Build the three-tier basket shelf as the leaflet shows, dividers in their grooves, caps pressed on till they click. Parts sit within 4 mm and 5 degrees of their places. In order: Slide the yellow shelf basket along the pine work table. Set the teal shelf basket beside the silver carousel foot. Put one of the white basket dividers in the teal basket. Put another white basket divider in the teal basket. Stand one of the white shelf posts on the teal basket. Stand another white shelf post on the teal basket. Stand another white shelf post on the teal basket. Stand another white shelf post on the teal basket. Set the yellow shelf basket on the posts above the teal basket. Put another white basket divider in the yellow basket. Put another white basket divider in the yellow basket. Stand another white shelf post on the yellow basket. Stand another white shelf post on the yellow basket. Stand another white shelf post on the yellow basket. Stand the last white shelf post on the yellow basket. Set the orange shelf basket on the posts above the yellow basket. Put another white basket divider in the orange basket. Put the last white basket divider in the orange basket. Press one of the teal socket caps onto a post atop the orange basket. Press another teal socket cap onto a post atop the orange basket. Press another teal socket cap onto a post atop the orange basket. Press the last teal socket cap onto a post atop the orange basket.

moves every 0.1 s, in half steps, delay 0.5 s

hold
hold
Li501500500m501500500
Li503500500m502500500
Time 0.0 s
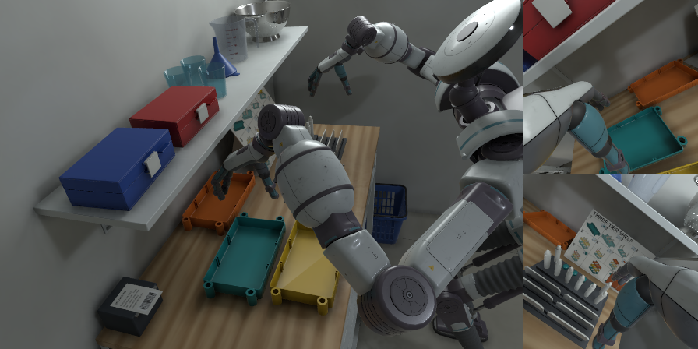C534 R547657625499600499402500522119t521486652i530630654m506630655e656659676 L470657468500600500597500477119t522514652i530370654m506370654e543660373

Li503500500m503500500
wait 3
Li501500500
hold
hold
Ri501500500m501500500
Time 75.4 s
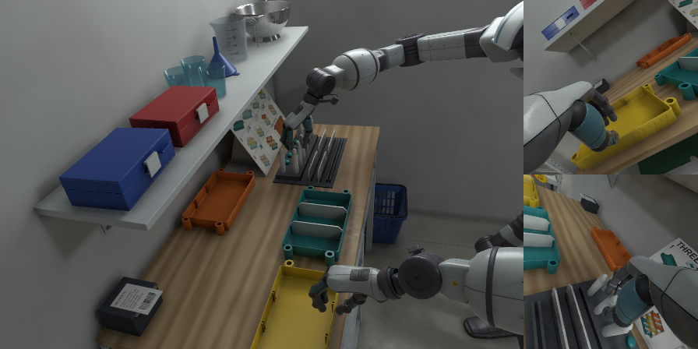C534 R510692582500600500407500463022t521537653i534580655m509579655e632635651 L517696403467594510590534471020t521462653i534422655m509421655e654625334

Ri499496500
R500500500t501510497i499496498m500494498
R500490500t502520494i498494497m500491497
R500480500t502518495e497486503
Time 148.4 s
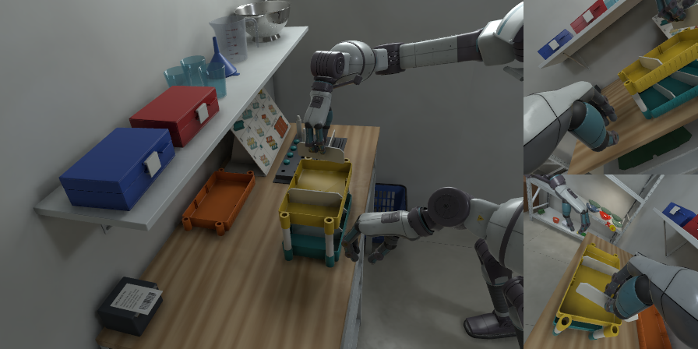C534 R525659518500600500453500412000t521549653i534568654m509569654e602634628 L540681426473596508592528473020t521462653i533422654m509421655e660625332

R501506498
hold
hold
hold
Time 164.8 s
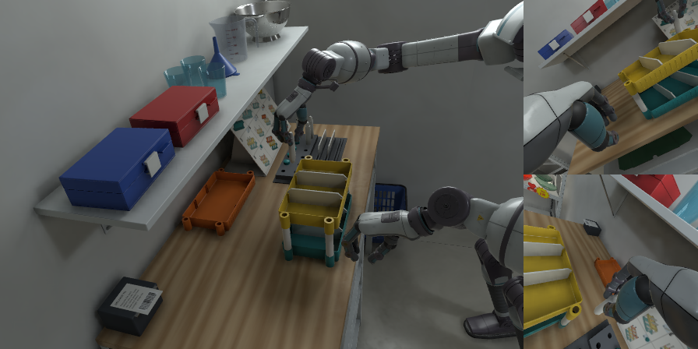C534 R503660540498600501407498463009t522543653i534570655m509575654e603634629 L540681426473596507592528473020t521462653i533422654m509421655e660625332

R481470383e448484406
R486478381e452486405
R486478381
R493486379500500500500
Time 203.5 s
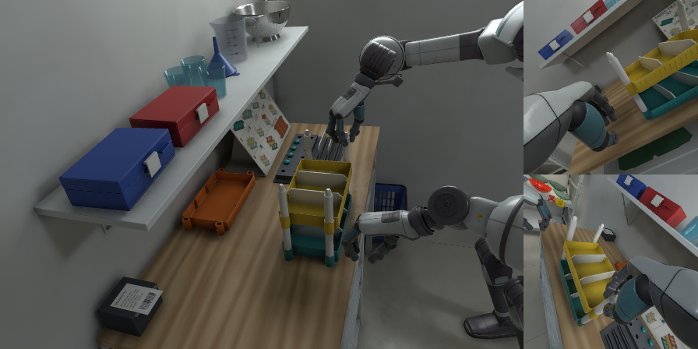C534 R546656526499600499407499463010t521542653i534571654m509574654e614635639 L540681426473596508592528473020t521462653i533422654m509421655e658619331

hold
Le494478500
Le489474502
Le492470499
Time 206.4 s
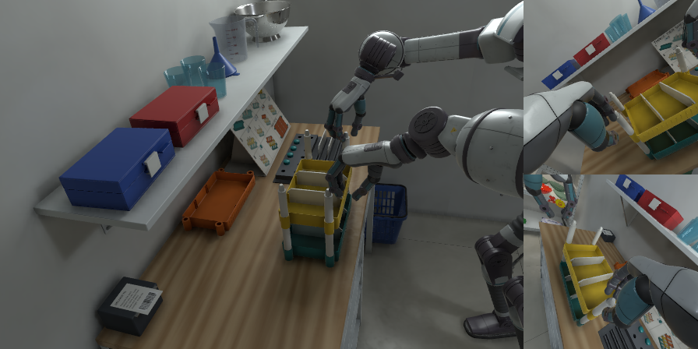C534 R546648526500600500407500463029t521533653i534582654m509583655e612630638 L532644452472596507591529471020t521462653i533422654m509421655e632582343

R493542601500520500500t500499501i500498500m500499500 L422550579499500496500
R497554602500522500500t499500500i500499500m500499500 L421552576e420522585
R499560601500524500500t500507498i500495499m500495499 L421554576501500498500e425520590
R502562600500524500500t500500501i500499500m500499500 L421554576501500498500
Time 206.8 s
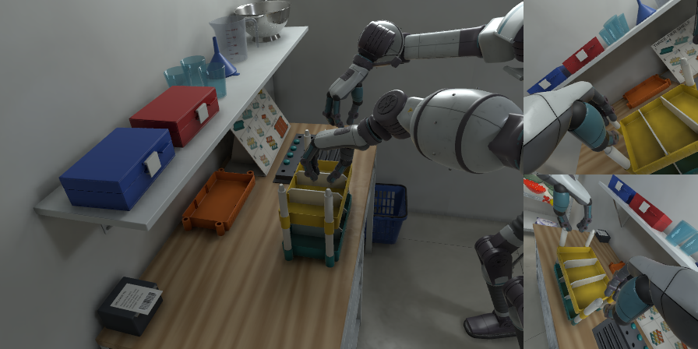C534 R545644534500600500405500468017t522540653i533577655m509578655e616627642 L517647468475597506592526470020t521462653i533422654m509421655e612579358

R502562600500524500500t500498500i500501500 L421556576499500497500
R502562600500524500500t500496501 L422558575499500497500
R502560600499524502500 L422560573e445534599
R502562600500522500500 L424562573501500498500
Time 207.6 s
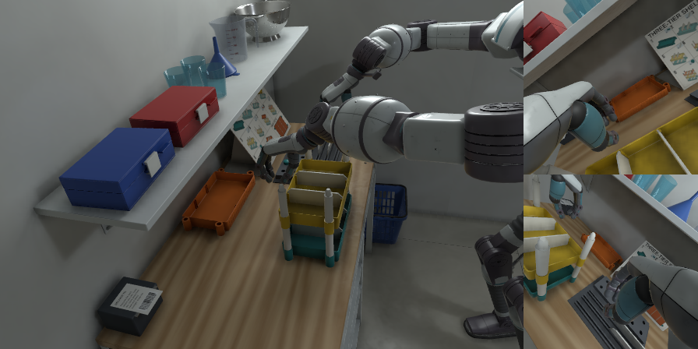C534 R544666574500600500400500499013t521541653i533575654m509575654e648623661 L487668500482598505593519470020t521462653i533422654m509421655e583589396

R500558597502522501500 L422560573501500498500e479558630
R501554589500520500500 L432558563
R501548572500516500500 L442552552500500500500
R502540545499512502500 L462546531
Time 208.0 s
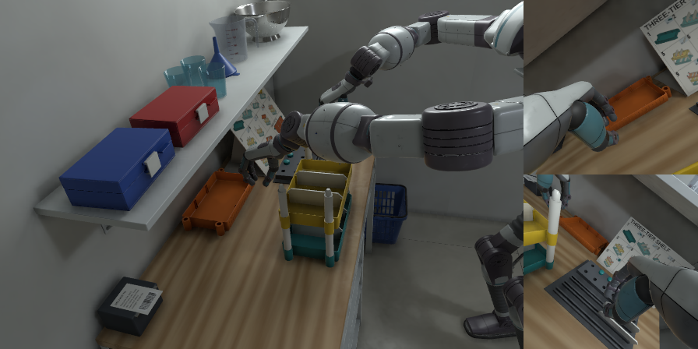C534 R545678595500600500401501516013t521541653i533575654m509575654e660618666 L472680515485599505594516469020t521462653i533422654m509421655e575598418

R501532522 L478536516
R502516507502502501500 L490520503
L496508499
L499502497
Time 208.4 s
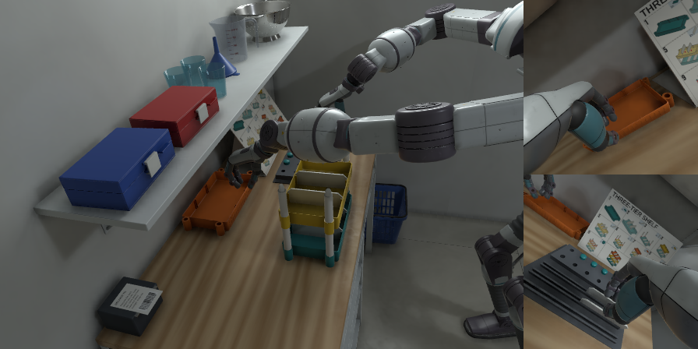C534 R545689613501600500404501529013t521541653i533575654m509575654e666614668 L459691529488599505594513468020t521462653i533422654m509421655e573610443

R500500500
hold
hold
L499514504
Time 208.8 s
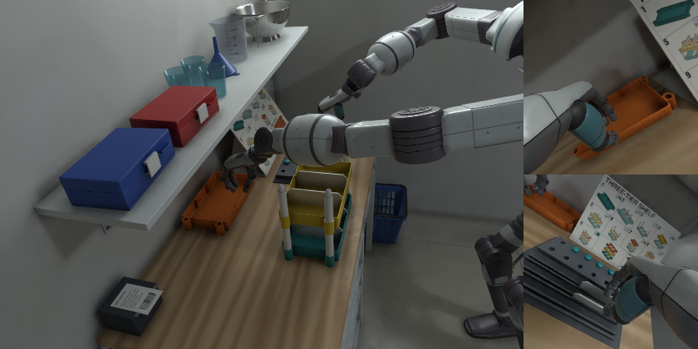C534 R545693615500600500405500532013t521541653i533575654m509575654e667614668 L456696531487599505594514468020t521462653i533422654m509421655e573615449

L500530506
L501546511
L499548510e507546523
L497548508e511552523
L501544503t500498500i500501500m500502500e510550514
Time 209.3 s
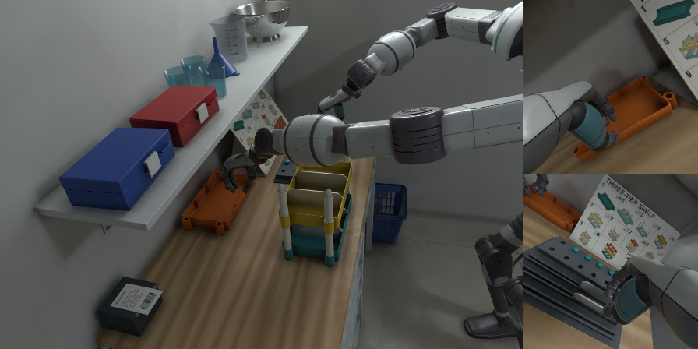C534 R545693615500600500405500532013t521541653i533575654m509575654e667614668 L456696531487599505594514468020t521462653i533422654m509421655e573615450

L498534499t500495500i500504500m500506500e510538514
L501530498t500495500e508532509
L500518500t500495500i500505500m500506500
Lt500495500i500505500m500506500
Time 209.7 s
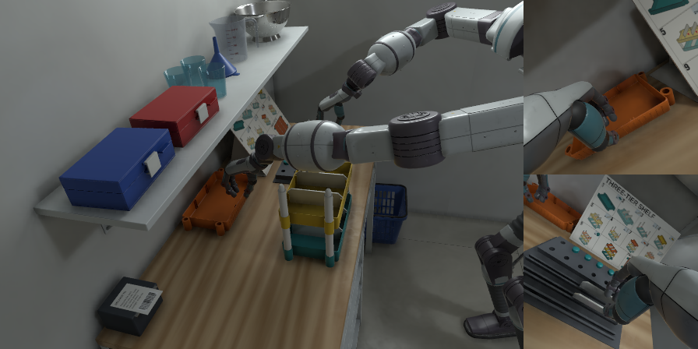C534 R545693615500600500405500532013t521541653i533575654m509575654e667614668 L456705533487599505594514468020t521462653i533422654m509421655e575624454

Lt500495500i500505500m500506500
L500500500t500495500i500505500m500506500
Lt500495500i500505500m500501499
Lt500500499i500505500
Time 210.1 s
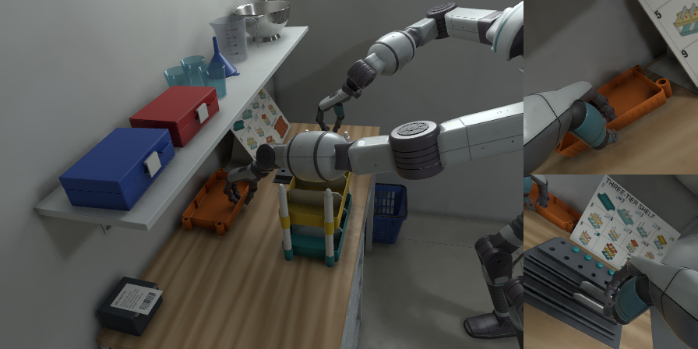C534 R545693615500600500405500532013t521541653i533575654m509575654e667614668 L456712533487599505594514468011t521458653i533425655m509427655e577630456

Lt500494498i499502499m499505498
L500498500t501487495i499505497m499509496
L500488500501498503500t502482494i498507497m499510496
L500472500502498507500i499507497e496494467
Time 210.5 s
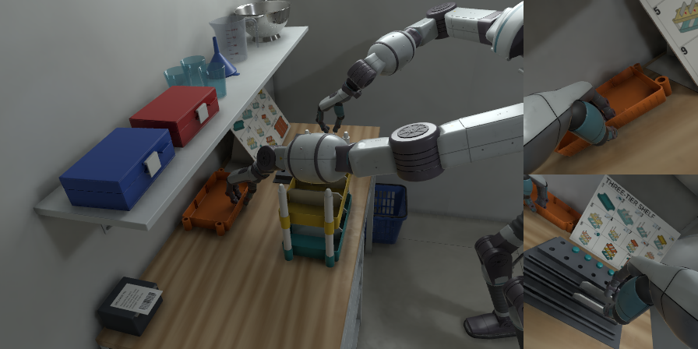C534 R545693615500600500405500532013t521541653i533575654m509575654e667614668 L456712533487599505594514468001t522453654i533431655m509432656e577630456

L503452499504498512500e493484447
L503440497505498516500
L503430499506498519500m499510495
L504432499508496520500
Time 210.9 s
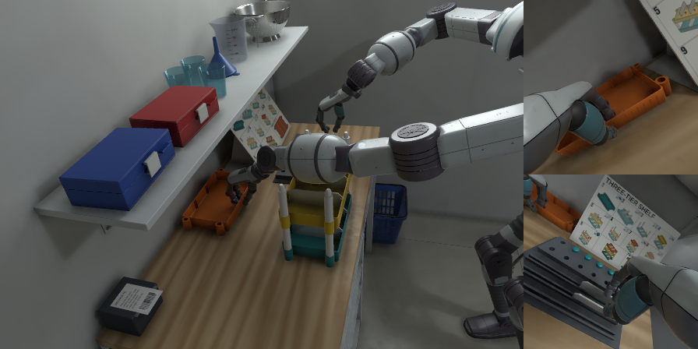C534 R545693615500600500405500532013t521541653i533575654m509575654e667614668 L456712533487599505594514468000t521452653i533433654m509433655e576630455

L504432499508496520500
L504436499507498517500e500486456
L502448501506498515500e500488468
L502464501504498512500e501494479
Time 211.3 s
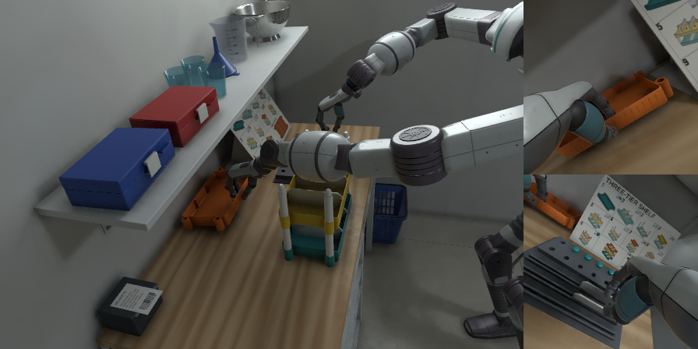C534 R545693615500600500405500532013t521541653i533575654m509575654e667614668 L456702533477597507593524470000t521451653i534432655m509432655e575626445

L503484499
hold
hold
hold
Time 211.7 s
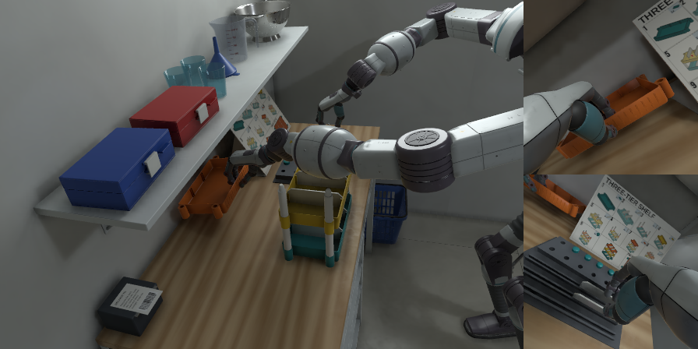C534 R545693615500600500405500532013t521541653i533575654m509575654e667614668 L456689533466593511590536474000t521451653i534432655m509432656e575623436

hold
L501490496501500503500
L501482490
L504472482
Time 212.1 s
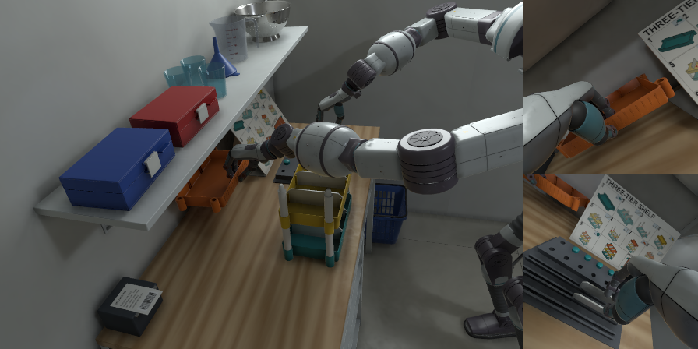C534 R545693615500600500405500532013t521541653i533575654m509575654e667614668 L456686533462592512589539475000t522451653i534432655m509432656e575623434

L506464477
L510456472501502503500
L514448467e502468450
L524442462
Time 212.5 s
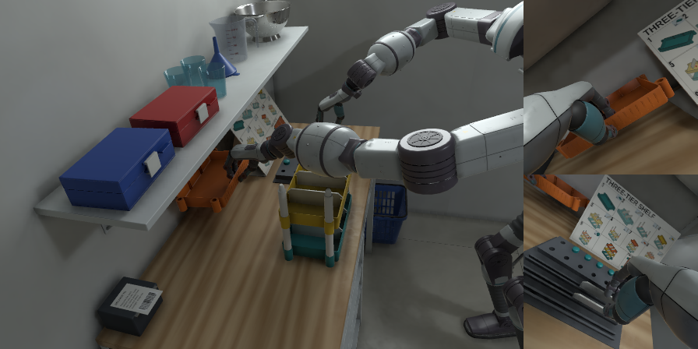C534 R545693615500600500405500532013t521541653i533575654m509575654e667614668 L456685533462592512588540475000t521451653i534432655m509432656e575623433

L533434460499500502500
L545438462499500502500
L553440468e515466431
L564442469501502503500e518466430
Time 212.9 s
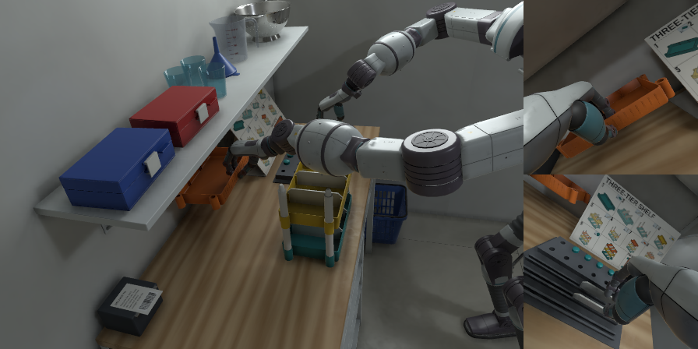C534 R545693615500600500405500532013t521541653i533575654m509575654e667614668 L458678528462591513588540475000t522451653i534432655m509432656e575619425

L570442469e523468427
L572442468e523470432
L574444468499500502500e524470436
L574446468e525470439
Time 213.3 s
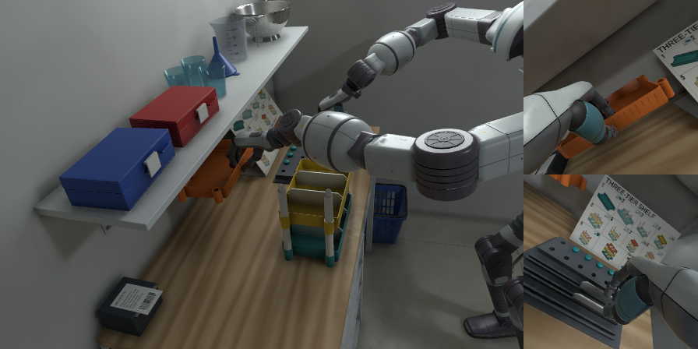C534 R545693615500600500405500532013t521541653i533575654m509575654e667614668 L464666520460591512587541475000t521451653i534432655m509432656e577612412

L574444468i498509496m499511494e530470438
L577448467e531472441
L579450468501502503500e533474441
L583460467e535478442
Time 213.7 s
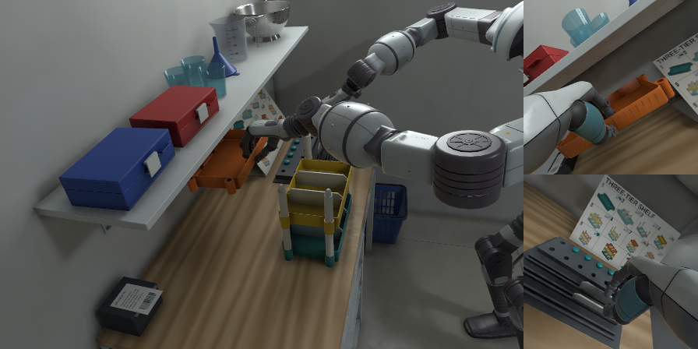C534 R545693615500600500405500532013t521541653i533575654m509575654e667614668 L478655514459590513587543474000t521451653i534432655m509432656e582606398

L583462467
L586466466
L588478467500500500500e537488447
L590488465499502502500e542492447
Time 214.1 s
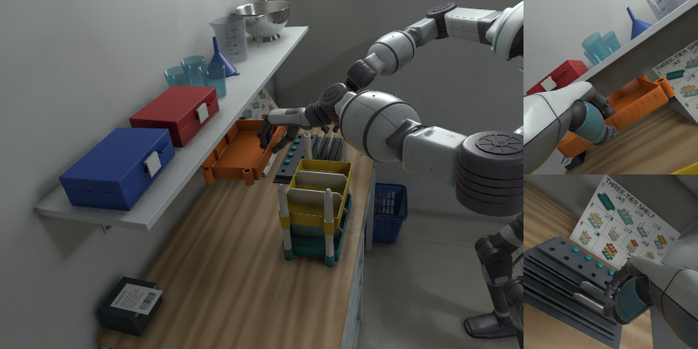C534 R545693615500600500405500532013t521541653i533575654m509575654e667614668 L493644507458590513586544474000t522451653i534432654m509432656e588600386

L589496467e540496450
L585496468e539500454
L579502472500500500500e535504459
L568498475499500502500e533502465
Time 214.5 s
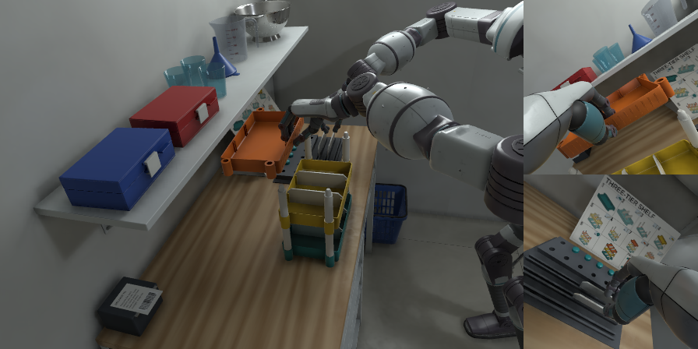C534 R545693615500600500405500532013t521541653i533575654m509575654e667614668 L510637500457589514585545474000t522451653i534432654m509432655e595598374

L560500480e527500469
L548508483e523504476
L536512487500502500500e518510483
L520510492e512508489
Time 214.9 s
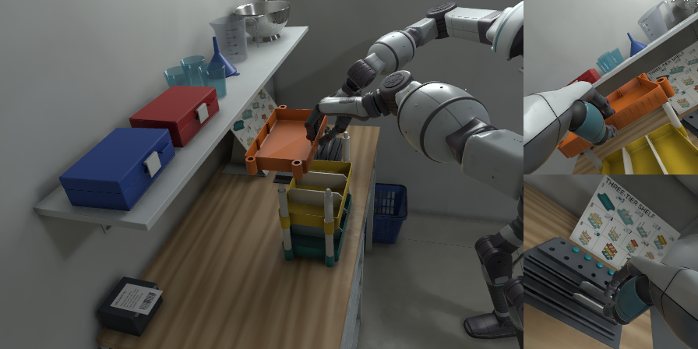C534 R545694615500600500405500532013t521541653i533575654m509575654e667614668 L527636494457589514585546473000t522451653i534431654m509432656e603598365

L510520495e506512496
L503510499t503484494
L502500501501500503500
L502500501
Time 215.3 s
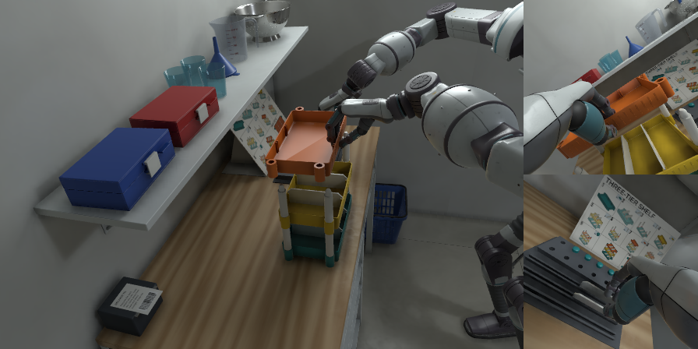C534 R545693615500600500405500532013t521541653i533575654m509575654e667614668 L538637489456589514584546473000t522451653i534431654m509432656e608598360

hold
hold
R500500500 L502506501499500502500
L504512501499500504500
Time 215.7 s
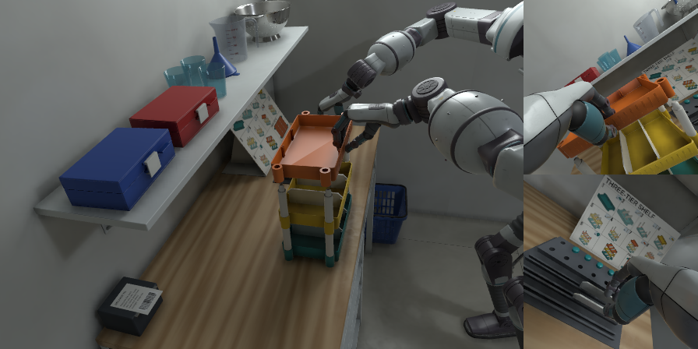C534 R545693615500600500405500532013t521541653i533575654m509575654e667614668 L540639489456589514584546472000t522451653i534431654m509432655e609600359

L505518504498500506500
L505518504
L504518501
L501518498
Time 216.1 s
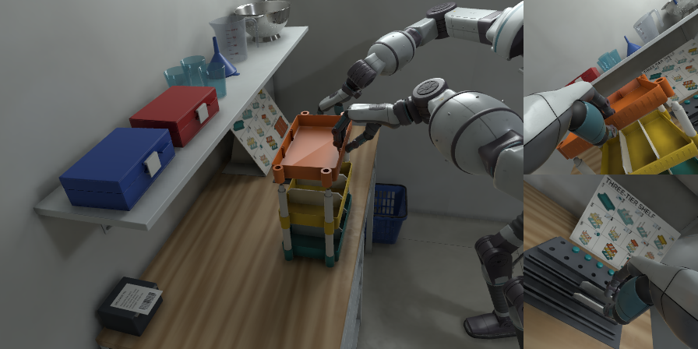C534 R545693615500600500405500532013t521541653i533575654m509575654e667614668 L540639489456589514584547472000t522451653i534432654m509432655e609600359

L501518498
L500518500e499510502
L502516501e499508504
L502516501e499506502
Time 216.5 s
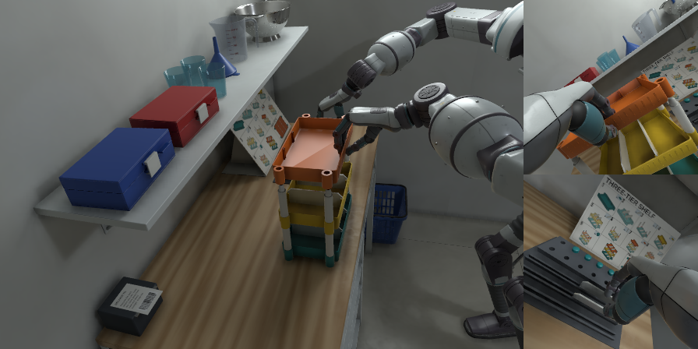C534 R545693615500600500405500532013t521541653i533575654m509575654e667614668 L541643489454588513583548472000t522451653i534432654m509432655e608603359

L502510501
hold
hold
hold
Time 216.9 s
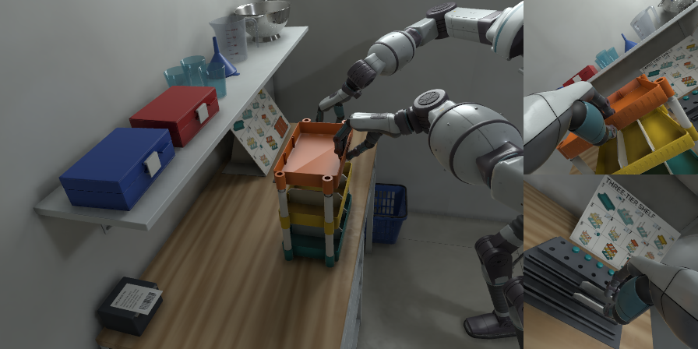C534 R545693615500600500405500532013t521541653i533575654m509575654e667614668 L541647489454588513583548472000t522451653i534432654m509432655e608605360

L500498500t502488496i498507498m499509495
Lt501496499i499502500m500503499
Lt500501500i500500499m500499500
L500496500i500500499
